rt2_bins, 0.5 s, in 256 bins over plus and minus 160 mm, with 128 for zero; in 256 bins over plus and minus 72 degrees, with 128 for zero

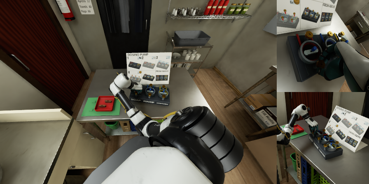R 429 -348 105, 1 0 -100, -14 -99 0, 17, tips 14 30 124, 23 63 125, 5 61 125, -10 42 56, -22 42 50. Base. Head -40 50. Camera 50 -53 682, 49 -41 -77, -64 -77 0

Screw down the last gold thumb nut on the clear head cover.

0 129 127 127 128 128 199 166 127 109 132 129 142 130 128 142 130 128 126 132 128 127 130 128 128 128 128 128
